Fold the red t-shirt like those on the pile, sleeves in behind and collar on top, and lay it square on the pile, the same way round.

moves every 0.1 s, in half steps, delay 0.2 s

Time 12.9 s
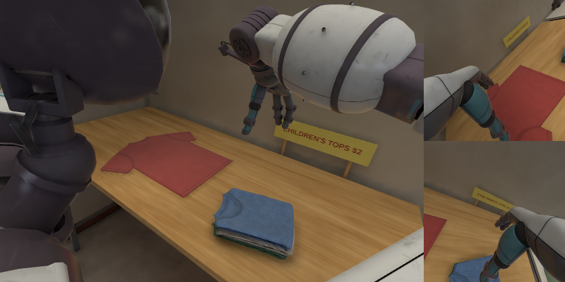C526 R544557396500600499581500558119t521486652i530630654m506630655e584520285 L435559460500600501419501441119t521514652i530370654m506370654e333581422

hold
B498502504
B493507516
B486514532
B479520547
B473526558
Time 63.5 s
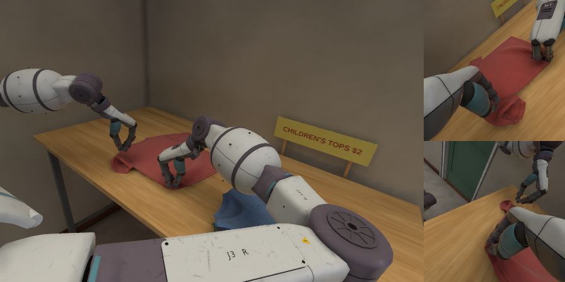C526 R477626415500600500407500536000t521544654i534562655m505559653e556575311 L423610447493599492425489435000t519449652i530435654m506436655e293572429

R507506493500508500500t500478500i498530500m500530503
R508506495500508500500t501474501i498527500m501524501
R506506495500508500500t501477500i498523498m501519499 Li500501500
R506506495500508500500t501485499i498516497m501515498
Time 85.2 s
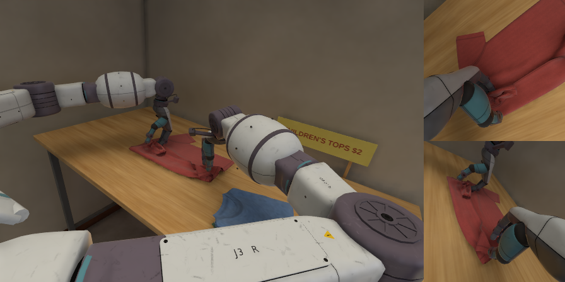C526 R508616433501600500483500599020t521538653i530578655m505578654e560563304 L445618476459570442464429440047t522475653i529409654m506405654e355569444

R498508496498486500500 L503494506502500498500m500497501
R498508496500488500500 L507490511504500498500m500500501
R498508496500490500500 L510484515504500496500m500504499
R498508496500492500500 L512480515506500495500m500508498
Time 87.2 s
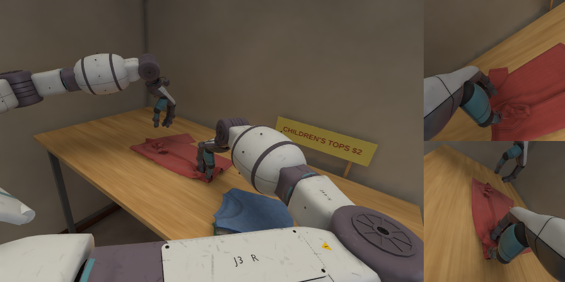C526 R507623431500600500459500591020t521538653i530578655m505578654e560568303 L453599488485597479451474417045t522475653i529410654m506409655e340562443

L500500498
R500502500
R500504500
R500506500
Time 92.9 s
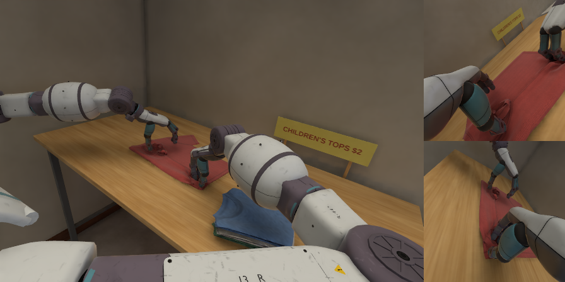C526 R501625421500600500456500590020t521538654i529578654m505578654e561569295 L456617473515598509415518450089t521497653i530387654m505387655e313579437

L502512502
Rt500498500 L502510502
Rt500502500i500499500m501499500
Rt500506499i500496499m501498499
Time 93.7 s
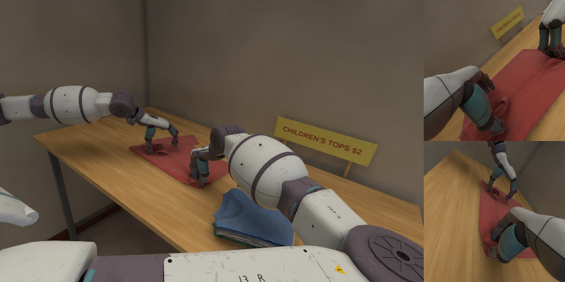C526 R501626421500600500456500590012t522543652i530575653m506576653e561569295 L457620473515598509415518450089t521497653i530387654m505387655e313581437

L504500504
Rt500499500 L509502505
Rt500498501i500500501 L511502507
Rt499497501i500501501m500500501 L513502509
L515500509
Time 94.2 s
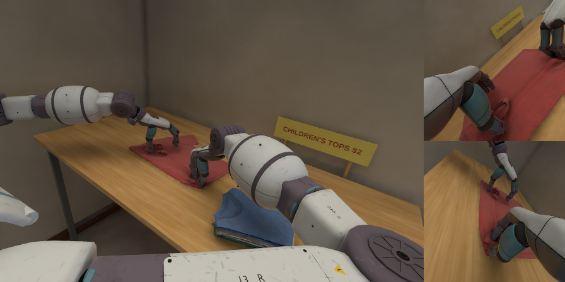C526 R501626421500600500456500590012t522543652i530575653m506576654e561569295 L458620474515598509415518450089t521497653i530387654m505387655e314581437

L517500510
Rm500499500 L519500512
L521502512
L523502512
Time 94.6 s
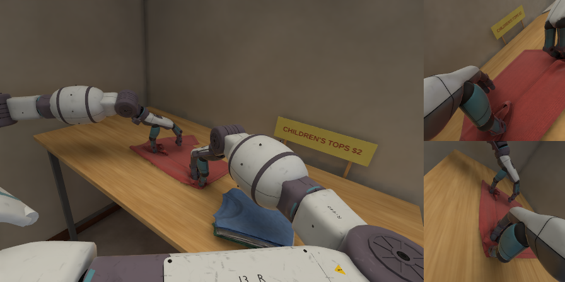C526 R501625421500600500456500590014t522541653i530575654m506576655e561569295 L461620476515598509415517450089t521497653i530387654m505387655e318581438

L524502516
L526502516
L526502516e525496506
L527500513e529494507
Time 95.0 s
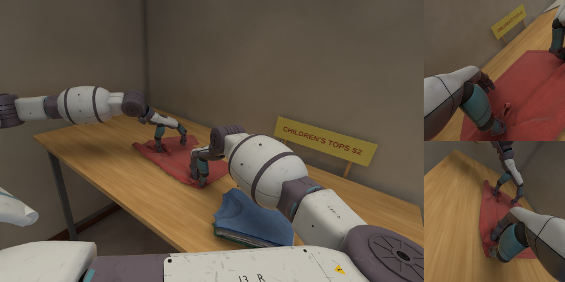C526 R501625421500600500456500590014t522541653i530575654m506575654e561569295 L466620479515598509415517450089t521497653i530387654m505387655e323582439

L529500513
L529500513
L528498515500500498500
L526500516
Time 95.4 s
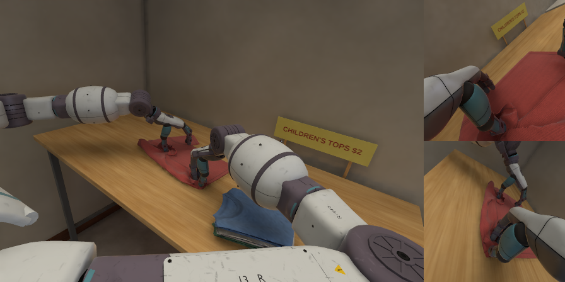C526 R501625421500600500456500590014t521541653i530575654m506575654e561569295 L472621482515599509415517450090t521497653i530387654m505387655e329581440

L524500516
Rt500499500 L520498518
L514496519500498502500
L512490517498494502500
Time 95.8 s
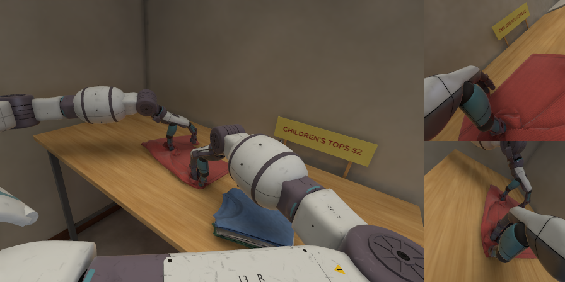C526 R501625421500600500456500590014t521541653i530575654m506575654e561569295 L478620485515598508415517450090t521497653i530387654m505387655e335582441

L512482515498492502500
L510478517498490504500
L508476515498488504500e523476506
L507474513498488504500
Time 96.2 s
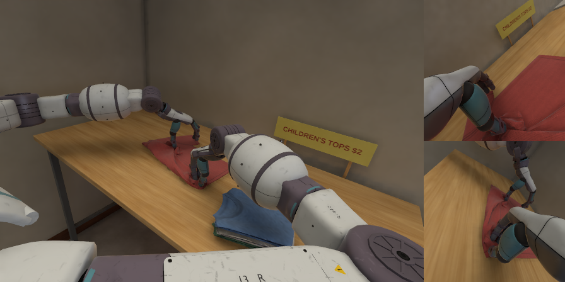C526 R501625421500600500456500590014t522541653i530575654m506575654e561569295 L480617488513599508417515446090t521497653i530387654m505387655e340580442

L503476512498490504500
L503480510498492504500
L503482510498492502500
L503490506498494502500
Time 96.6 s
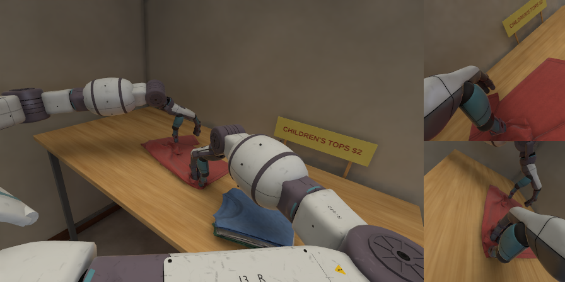C526 R501625421500600500456500590014t522541653i530575654m506575654e561569295 L481612491510599507421512439090t521497653i530387654m505387655e344576443

hold
hold
hold
L492498501t500498500i500502500m500501500
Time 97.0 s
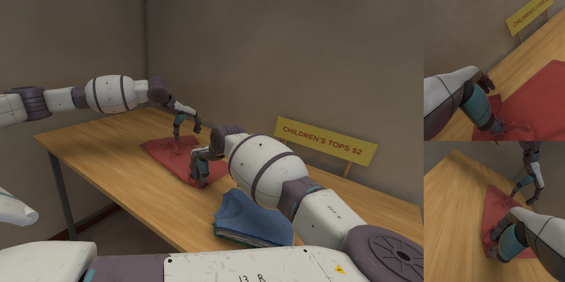C526 R501625421500600500456500590014t522541653i530575654m506575654e561569295 L481610492508599506423510437090t521497653i530387654m505387655e346574443

L486494499498498502500t500494500i500506500m500505500
L480490500498496504500t500491500i500509500m500508500
L478486500496496504500t500489500i500510500m500510500
L472484499496494504500t500489500i500511500m500511500
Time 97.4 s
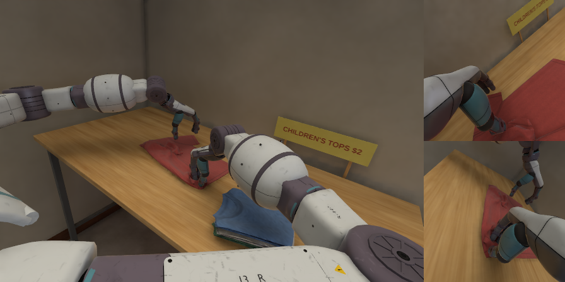C526 R501625421500600500456500590014t522541653i530575654m506575654e561569295 L479609492507600506424509436082t521494653i530391654m505390655e345574443

L468482499496494504500t500489500i500511500m500511500
L464484498496492504500t500490500i500511500m500511500
L459484496495492507500t500491500i500510500m500511500e474480499
L459484494495492507500t500492500i500504500m500506500e474478499
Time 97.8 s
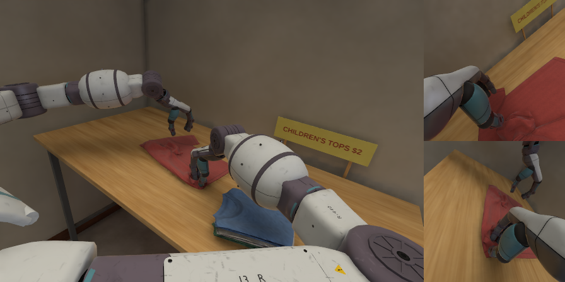C526 R501625421499600500456500590014t522541653i530575654m506575654e561569295 L473606492504600504427506432055t522480653i529405654m506404655e342572443

L459482494494492505500t500498500i500504500m500505500
L457484492494490505500t500497500
L457486490495490507500t500499500i500501500
L459488490495490507500t500492499i500505499m500503499
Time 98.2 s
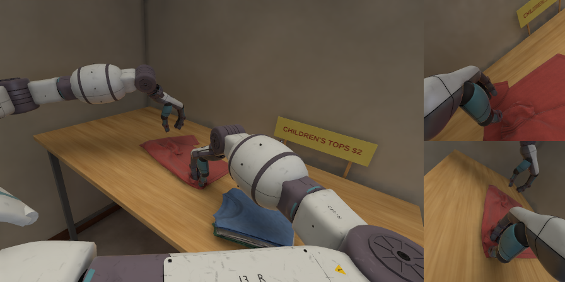C526 R501625421499600500456499590014t522541653i530575654m506575654e561569295 L464602490501600500431501428040t522473653i529413654m506413655e336568443

L461490490494492505500t500498500i501500500m500500499
L461490490494492505500i500499500m500499500
L465492489494492505500
L469492491496492504500
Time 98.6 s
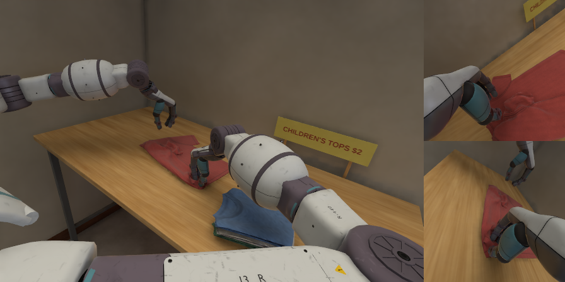C526 R501625421499600500456499590014t522541653i530575654m506575654e561569295 L454600488498600497436496423033t522468653i530415654m506415654e329567442

L473494491496494502500t500501500
L479496490496496502500e486490497
L483498494498496502500e486490497
L490498497
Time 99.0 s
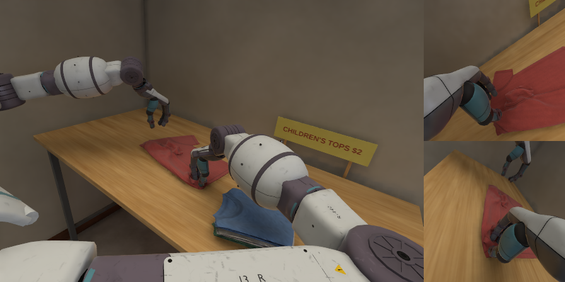C526 R501625421499600500456499590014t522541653i530575654m506575654e561569295 L448598485496600494441493420036t521470653i529414654m506413655e325566441

hold
hold
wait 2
R500498500 L502502500500508500500t500502500i500498500m500498500
R500494500t500497500i500503500m500503500 L504504500500516500500t500506500i500495500m500495500
